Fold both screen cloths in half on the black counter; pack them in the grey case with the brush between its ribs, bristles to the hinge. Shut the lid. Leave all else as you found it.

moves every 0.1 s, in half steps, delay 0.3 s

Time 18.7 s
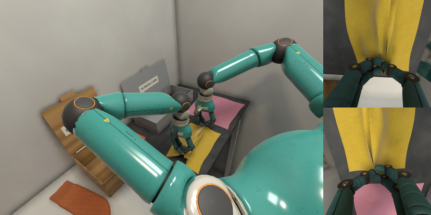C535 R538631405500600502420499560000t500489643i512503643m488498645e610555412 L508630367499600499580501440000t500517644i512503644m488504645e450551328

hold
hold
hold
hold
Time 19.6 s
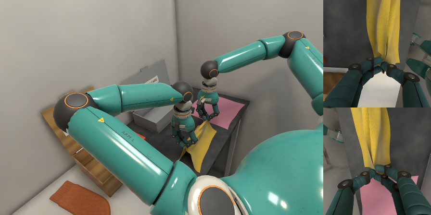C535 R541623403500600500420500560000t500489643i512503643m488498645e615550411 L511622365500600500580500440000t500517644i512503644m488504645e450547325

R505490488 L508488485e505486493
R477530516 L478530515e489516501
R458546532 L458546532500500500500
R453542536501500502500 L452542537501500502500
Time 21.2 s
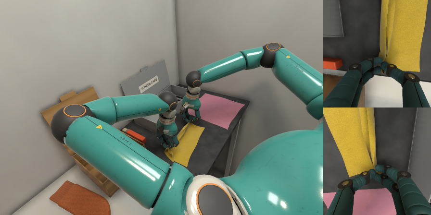C535 R518640416490599507421487559000t500489643i512503643m488498645e598561412 L489639378489599508579513441000t500517644i512503644m488504645e445556324

R500500500503500501500
L501502497
R500500500500500500500
hold
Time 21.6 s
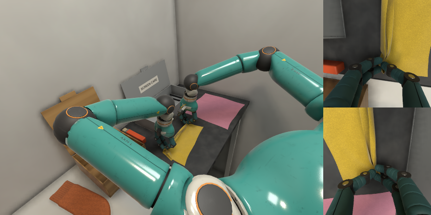C535 R517641417489599508421486559000t500489643i512503643m488498645e597563412 L488640379489599508579514440000t500517644i512504644m488504645e445557324

Ri500498499m500492495 L498500501i500506497m500507497
R498500501t500503499i500503501m500501499 Lt500494498i500497499m500498499
R497500504t500495501i500512503m500515501 L496498502t500501501i500484502m500484502
R496498504499500498500t500490502i500516503m500521501 L495498503499498498500t500505502i500478503m500479502
R495498503t500489502m500520501 L496498504i500480502m500480501
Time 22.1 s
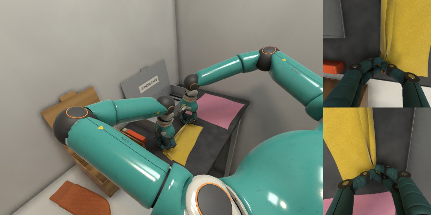C535 R517641417489599508421486559000t500489643i512504643m488498645e597563412 L488640379489599508579514440000t500516644i512503644m488503645e445557324

R494498501499500498500t500493502m500512501 L497498504499500498500i500489501m500488501
R501488506499500498500t500496501i500504501 L504488507t500502500i500494500m500494500
R517456516496500496500 L517456516496500496500
R537432531495500494500 L537432531495500494500t500501500i500499500
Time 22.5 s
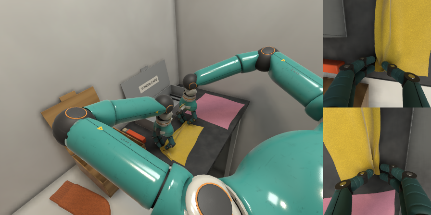C535 R516641418490599508421487559022t500479645i512519646m488519646e595564412 L487640380490599508579513441022t500521645i512481647m488482646e445557324

R561442548496500496500i500501500e551474504 L562442549497500495500
R579464561496500497500e566482507 L580462563498500496500e560482573
R586472567496500497500e568490507 L587472568496500497500e569486577
R584472566498500496500e564494504 L587472568e576488572
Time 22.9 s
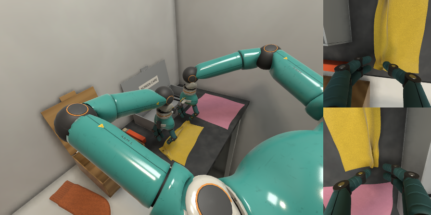C535 R521631423493600505420491560026t500478646i512521647m488521647e602559412 L493630384493600505580509440025t500522645i512479647m488479646e450554330

R586472565498500496500e559496502 L586472567498500496500
R584470566e555494499 L586470567
R584472566498500496500 L586472567499500498500
R584472566 L586472567499500498500
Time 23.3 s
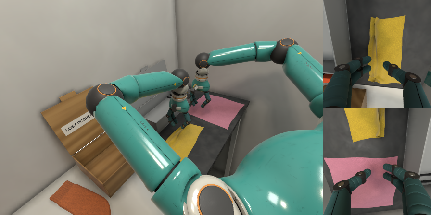C535 R540625437495600503420494560026t500478646i512521647m488521647e616558413 L511624399495600503580506440026t500522645i512479647m488479646e466551346

R584472566498500496500 L585472567498500496500
R584472566 L583472568
R580474563498500496500e524500495 L581472565499500498500
R572476556e513494496 L574474559501500497500
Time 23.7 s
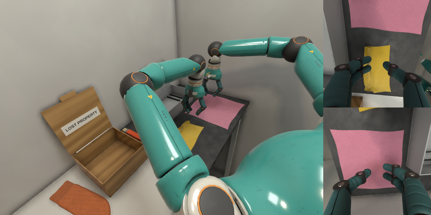C535 R558618452497600502420496560026t500478646i512521647m488521647e626558413 L530617414497600501580503440026t500522645i512479647m488479646e486553358

R544484534499500498500 L545484536501500497500
L513494513
R498500501
hold
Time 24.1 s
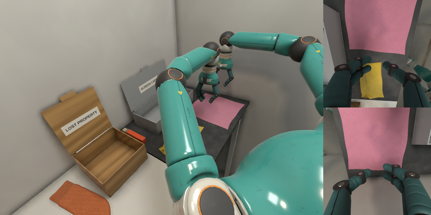C535 R575613465499600500420499560026t500478646i512521647m488521647e630558412 L547612427499600500580501440026t500522645i512479647m488479646e508557364

hold
hold
R497538508497502495500t500496500i500504500m500504500 L492540506496502496500t500504500i500496500m500496500
R496578515494504487500 L487578513489502492500
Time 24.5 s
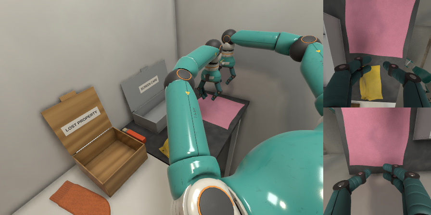C535 R575613465499600500420499560026t500478646i512521647m488521647e629558412 L547612428499600501580501440026t500522645i512479647m488479646e508557364

R495598521492504484500 L483596520486504489500
R497592521495504485500m500502500 L487592518487504491500
R499578516496502488500 L490580512490502494500t500501500m500499500
R498564510498502492500e466532508 L493566508493502495500
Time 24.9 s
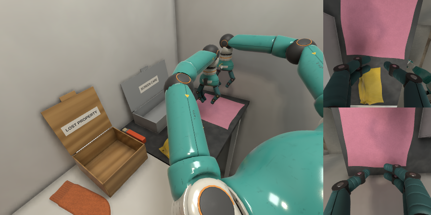C535 R574626468506600496421507561033t500474646i512525647m488524647e623564415 L544625430504600494579493439033t500525645i512476647m488476646e509567367

R498548505e481522503 L495548507
R500534500499500498500e494512501 L499534503
R500518500 L501518502
L500506500
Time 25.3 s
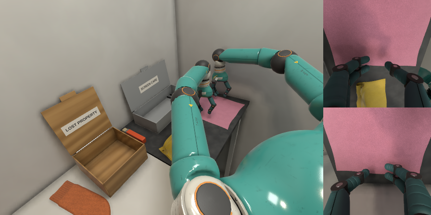C535 R574639470513599494423514562034t500474646i512525647m488525647e616572417 L543639432508599488577486438034t500526645i512475647m488475646e513578368

hold
hold
R509506491 L508502494
R519504484 L516502488i500499501
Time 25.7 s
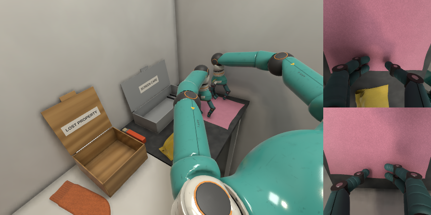C535 R574642470513599494423513562033t500474646i512524646m488525647e615572417 L543641432508599489577486438034t500526645i512476646m488475646e514579368

R523504480 L522504482
R522506482500500500500 L524506481500500500500
R518508487504500504500i500496500 L517508485504500504500i500505500
R512510492508500512500i500494500 L511510490508502512500i500507499
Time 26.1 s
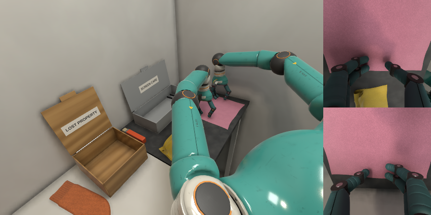C535 R576642468512599495423513562036t500474646i512529647m488525647e620571417 L544641431508599489578487438036t500526645i512471647m488475646e511577368

R509510496512500514500i500493500 L508510494510502515500i500509499
R507510496511498513500i500492499 L508510494510502515500i500510499
R507508496506500508500i500491499 Li500510499
R505506497501500502500 L503504496501500502500i500509498
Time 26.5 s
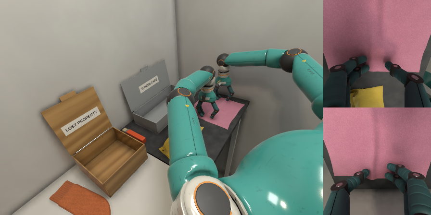C535 R578642467505600500422504563036t500474646i512530647m488525647e630569415 L546642429501600495578496438037t500526645i512469647m488475646e509574368

Ri500498500 L500504500i500504499
Ri500502500 Li500499500
Rt500497501i500503500 Lt500502501i500496501
L500502500t500503501
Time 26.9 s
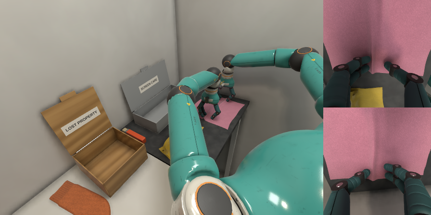C535 R578643466500600504422498563030t500476645i512522647m488525647e634569415 L547642428496600499578502437030t500524645i512479646m488475646e509573368

R500496500 L500494500
R501490502t500491501i500506500m500505500 L502488499t500509501i500493500m500494500
R501490502t500483500i500514500m500514500 L502488499t500516500i500485500m500486500
Rt500487500i500513500 Lt500512500
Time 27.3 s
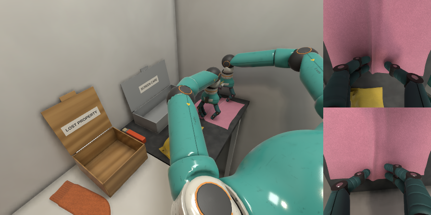C535 R578643466501600504422498563032t500475645i512524647m488525647e633569415 L547642428496600499578502437033t500525645i512476647m488475646e509573368

R500498500498500501500t500493500i500509500
R500500500
L500500500501500497500
hold
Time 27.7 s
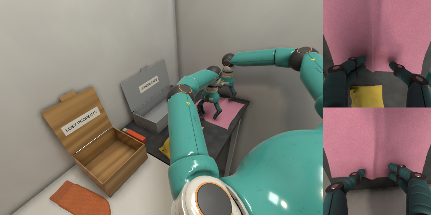C535 R578641466500600504422498563060t500460646i512537647m488537647e634569415 L547640428496600499578502437060t500540646i512462647m488463646e509572367

L501502497
R500500500498500501500 L502502499
hold
R500504500 L500502500
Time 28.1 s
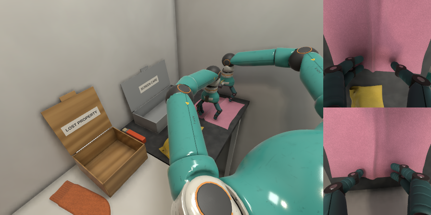C535 R578641466500600503422498563061t500460646i512538647m488539647e634569415 L547640428497600499578502437062t500540646i512461647m488461646e508572367

R498510501 L500510500
R498514501 L500514500502500499500
hold
hold
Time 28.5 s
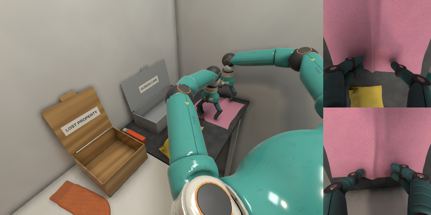C535 R578642466500600502422498563061t500460646i512538647m488539647e633569415 L548641428497600499578502437062t500540646i512461647m488461646e508572367

Rt500502500i500498500m500498500 Lt500498500i500502500m500502500
Rt500505500i500495500m500495500 Lt500495500i500505500m500505500
R500504500500500500500
R500504500t500505500i500495500m500495500 Lt500495500i500505500m500505500
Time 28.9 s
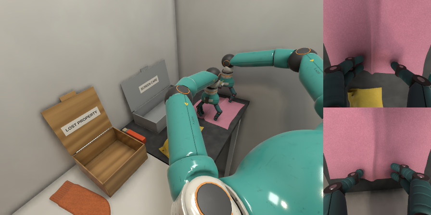C535 R578643466500600502422499563061t500460646i512538647m488538647e633570415 L548642428498600500578501437061t500540646i512462647m488462646e507572367

Rt500505500i500495500m500495500 Lt500495500i500505500m500505500
Rt500505500i500495500m500495500 Lt500495500i500505500m500505500
Rt500505500i500495500m500495500 Lt500495500i500505500m500505500
Rt500505500i500494500m500495500 Lt500494500i500505500m500505500
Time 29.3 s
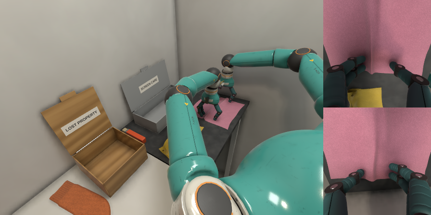C535 R578643466501600502422499562054t500462646i512534647m488533647e633570415 L548642428498600500578501437052t500536646i512467647m488467646e507572367

Rt500506500m500495500 Li500505500m500505500
Ri500494500m500495500 Lt500494500i500505500m500505500
Ri500494500m500495500 Lt500494500i500505500m500505500
Rt500506500i500494500m500495500 Lt500494499i500505500m500505500
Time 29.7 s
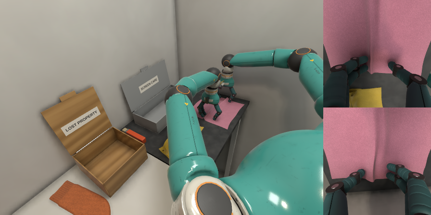C535 R578643466501600502422499563046t500464646i512528647m488527647e633570415 L548642428498600500578501437042t500533646i512473647m488473646e507572367

Ri500494500m500495500 Lt500494499i500505500m500505500
Rt500506500i500494500m500495500 Lt500494500i500505500m500505500
Rt500506499i500494499m500495500 Lt500495500i500505500m500505500
Rt500507499i500493499m500495500 Lt500495500i500505500m500505500
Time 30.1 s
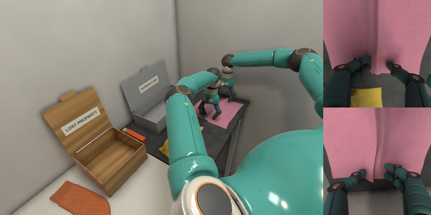C535 R578643466501600502422499563037t500467646i512522647m488520647e633570415 L548642428498600500578501437031t500527646i512480647m488480647e507572367

Ri500494500m500495500 Lt500494500i500505500m500505500
Ri500495500m500494500 Lt500494500i500505500m500505500
Rt500506500i500495500m500494500 Lt500493499i500505500m500505500
Rt500505500i500494500m500494500 Lt500493499i500506500m500505500
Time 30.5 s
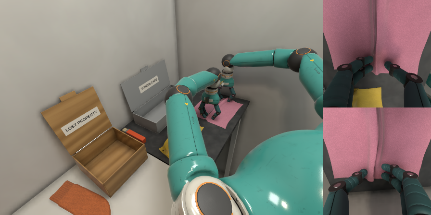C535 R579643466501600502422499563028t500470646i512516647m488515647e633570415 L548642428498600500578501437023t500525646i512485647m488485647e507572367

Rt500506500i500494500m500494500 Lt500493499i500506500m500505500
Rt500506500i500494500m500494500 Lt500494500i500506500m500505500
Rt500502499i500494499m500494499 Lt500495500i500506500m500505500
R499506503i500494499m500494499 Lt500495500i500507499m500505500
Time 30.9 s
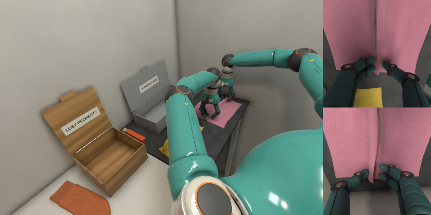C535 R578643466501600502422499563018t500473646i512510647m488508647e633570415 L548642428498600500578502437009t500517646i512491647m488491647e507572367

Ri500494500m500495500 Lt500494500i500502499m500505500
Rt500501500 Lt500494499m500505499
Rt500503499i500499499m500499499 Lt500497499i500502499m500502499
Rt500509498i500495497m500495497 Lt500492496i500508497m500506497
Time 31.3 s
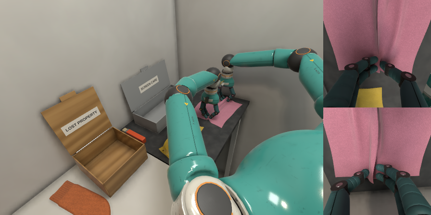C535 R578643466500600502422499563013t500473646i512504647m488502647e633570415 L548642428498600500578502437001t500513646i512495647m488496647e507572367

Rt500515495i500491495m500491495 Lt500487494i500512496m500510495
Rt500516495i500491495m500490495 Lt500484493i500512495m500512494
Ri500493497 Lt500485493
Rt500509497m500493497
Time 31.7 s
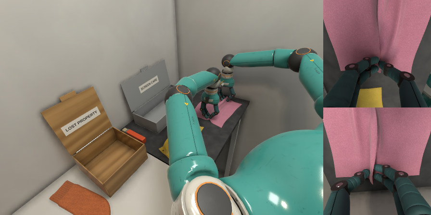C535 R578643466500600502422499563000t500481644i512498644m488497644e633570415 L548642428498600500578502437000t500511645i512498646m488497646e507572367

hold
Ri500494498
Rt500509497
hold
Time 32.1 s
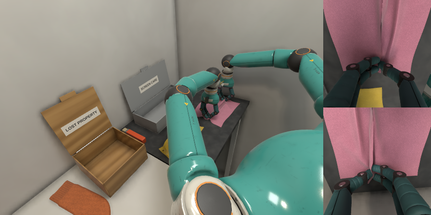C535 R578643466500600502422499563000t500483644i512496644m488496644e633570415 L547642428498600500578502438000t500510645i512498646m488498646e507572367

Rt500510497i500494497
hold
R500494500m500492496 L502498499
R500486500t500510496i500493497 L502488499
R501478502 L502480499
R500478500 L499478498
R500484500 L499484498
Rt500511496 L500492500
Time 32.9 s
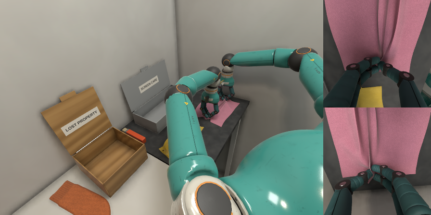C535 R578640466500600502422499563000t500483644i512496644m488496645e633569415 L548640428498600500578502437000t500510645i512499646m488499646e507571367

hold
R500500500
hold
hold
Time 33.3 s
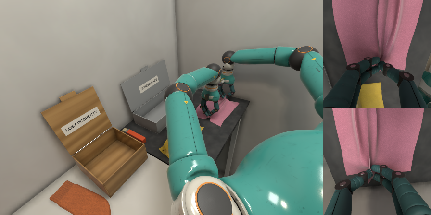C535 R578638466500600502422499563000t500484644i512496645m488496645e633568415 L548637428498600500578502437000t500510645i512499646m488499646e507570367

R508464494498500501500e508478494 L507464492499500498500e501472493
R519428484496500500500 L518428482501500497500
R531410472 L531410469501500497500
R539416461498498501500 L542416459499498498500
R548422452498496501500 L551422450
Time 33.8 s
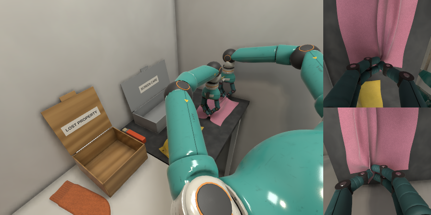C535 R580631465500600501422499563000t500484644i512496645m488496645e635564413 L549630427499600500578501437000t500510645i512499646m488499646e507564366

R547434450 L551434450500496500500
R524468468499496498500 L531468467
R497508495 L501506493i500510495
R471536519498500501500e473506513 L474534520
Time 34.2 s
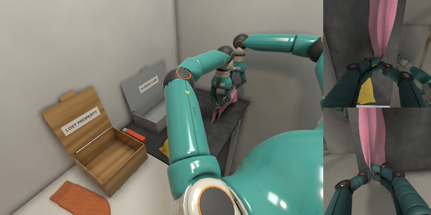C535 R589614456499600501421499561000t500484644i512496645m488496645e648558407 L560613417499600500579501439000t500510645i512499646m488499646e509554363

R458544532501500502500e458506519 L459544534500500500500
R452538539504500503500 L450540538504500503500
R447532542504500504500 L446532540504500504500
R445534543505500506500 L445534543505500506500
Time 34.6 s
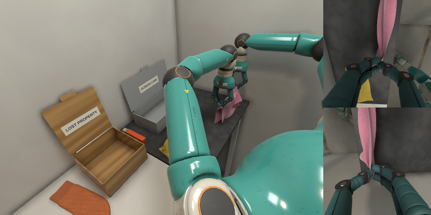C535 R584620459499600501420499560000t500484644i512496645m488496645e644558409 L555619420499600500580501439000t500510645i512499646m488499646e506556364

R447538542505500506500 L447538542505500506500
R451542540505500506500 L450542538505500506500
R453544536506500508500 L453546536506500508500
R459546534506500508500 L460548533506500508500
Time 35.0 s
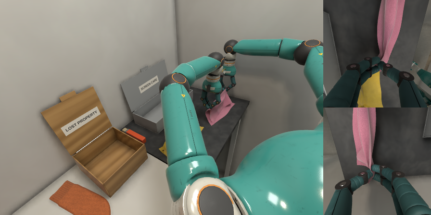C535 R574627466495600503420494560000t500484644i512496645m488496645e632563414 L544626428495600504579506439000t500510645i512499646m488499646e504562365

R463544529505500506500 L463546529505500506500
R469540524504500504500 L469540524504500504500
R476534519504500503500 L476532519
R486520512 L487520511501500502500
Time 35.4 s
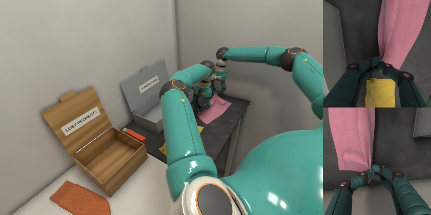C535 R563637474490599507421488560000t500484644i512496645m488496645e623570416 L534637435490599508579513440000t500510645i512499646m488499646e504568366

R496506504 L495508503501500502500
hold
hold
hold
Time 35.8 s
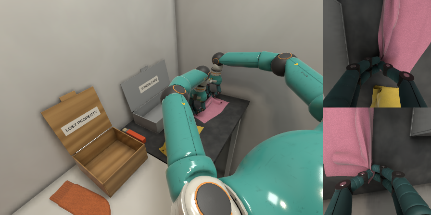C535 R561641476489599508421487560000t500484644i512496645m488496645e618574417 L532640437489599508579514440000t500510645i512499646m488499646e504572367

R498500501t500510496i500494496m500493496 L499500503t500487494i500509496m500509496
R497498504t500506498i500503499m500502499 L497500504499500498500t500494496i500501498m500501498
R496498504t500499500i500517501m500516501 L496500504t500505499i500488500m500488500
R495498503499500498500t500495502i500522502m500521502 Lt500511501i500482501m500482501
R496498502t500493502i500520502m500520502 L496498502499500498500t500512501i500483501m500482501
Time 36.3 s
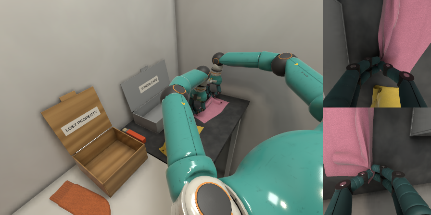C535 R561641476489599508421487560000t500484644i512496644m488497645e618574417 L531640437489599508579514440000t500510645i512499646m488499646e504572367

R498492501499500498500m500512501 L498490501t500508501i500490501m500489501
R501456497496500496500t500498500e480476496 L502454499496500496500t500503500m500496500e499496498
R505416493491500491500e471458492 L509416496493500490500e518464496
R515398481489500487500e479452488 L519400488489500487500
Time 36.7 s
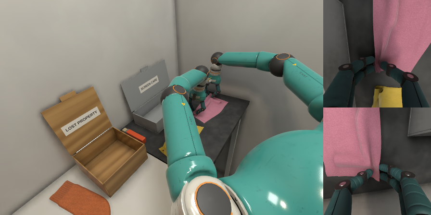C535 R560640477490599507421488560022t500479645i512518646m488518646e616574417 L531639438490599508579512440023t500521645i512481646m488481646e504572367

R522404473491500487500 L530404485491500487500
R517448480 L524450486
R506482495496500497500 L507480496496500497500
R501500502
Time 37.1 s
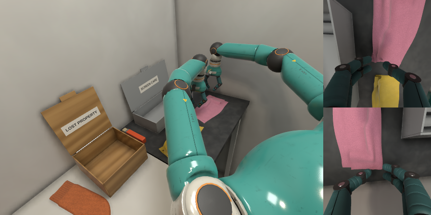C535 R563621473498600501420498560024t500479645i512520646m488520647e612564415 L535621436499600501580502439024t500521645i512480647m488480646e508564366

hold
hold
hold
R509542491504500504500t500504500i500497500m500496500 L510542493504500504500t500497500i500504500m500503500
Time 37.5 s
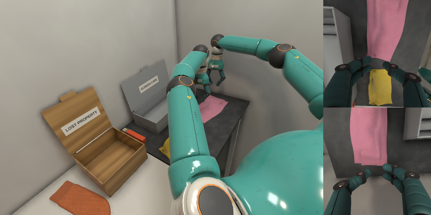C535 R564619473500600500420500561024t500479645i512520646m488520647e612563415 L536618436500600500580500439024t500521645i512480647m488480646e509564366

R519580484508500507500i500496500m500495500 L518582487507500510500t500496500i500505500m500504500
R522592482507500510500t500504500i500496500m500495500 L520592486507498510500t500496500i500505500m500504500
R517582485506498508500t500504500i500496500m500495500e554520500 L517582489506498508500t500496500i500505500m500504500
R509564491503498505500t500504500i500496500m500496500 L508566494t500496500m500504500
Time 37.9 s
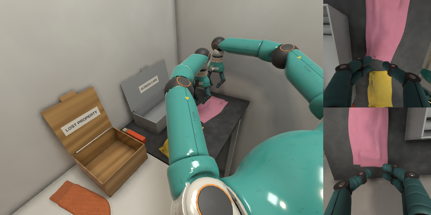C535 R566629471496600503420495560018t500482645i512518646m488517647e620566416 L538629434495600503579506439018t500518645i512484647m488483646e506565366

R501544497t500501500i500499500m500499500 L504546498t500499500i500501500m500501500
R500526500t500503499i500497499m500497499 L500526500t500494498i500505498m500504499
Rt500501500i500498500m500499500 Lt500499500i500502500m500501500
Rt500504499i500497499m500497499 Lt500494498i500505498m500505498
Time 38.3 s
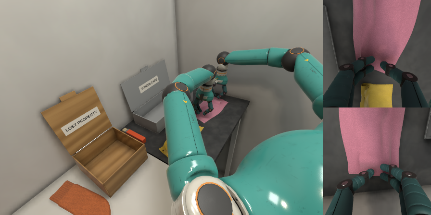C535 R568641469493600505420491559011t500485645i512514646m488513647e627570416 L540641432493600505580509440011t500515645i512487647m488486646e505570367

Rt500509497i500494498m500493498 Lt500501501i500499501m500500501
Rt500513494i500490496m500489496 Lt500498499i500502499m500502499
Rt500499501i500501501m500500501 Lt500502501i500497501m500499501
Rt500492503m500506502 Lt500502501i500498501
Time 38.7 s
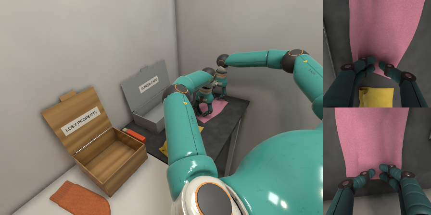C535 R568642469493600505420491559000t500492643i512509645m488508645e627571416 L540642432493600505580509440005t500511644i512490646m488489646e505571367

Rt500492504i500505503
hold
R504500498 L502500499
R512502492 L504500496
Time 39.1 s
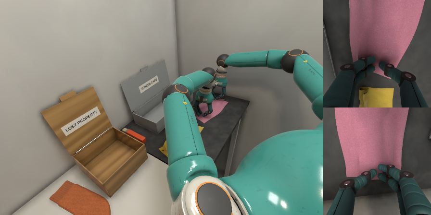C535 R568642469493600505420491559005t500488645i512511646m488511646e627571416 L540642432493600505580509440007t500513645i512488647m488488646e505571367

R516502488 L508500494
R517502485 L508500494
R517500485 L508502494
R518500487 L508502494
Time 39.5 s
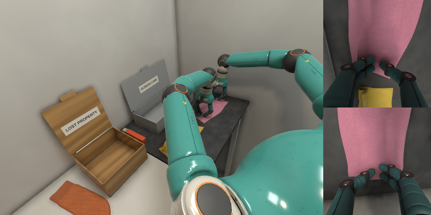C535 R570642467493600505420491559007t500487646i512512647m488512646e630570416 L541642432493600505580509440008t500513645i512488647m488488646e505571367

R518500487 L510500493
R518502487 L510500493
R514502488 L506500495
L504500498
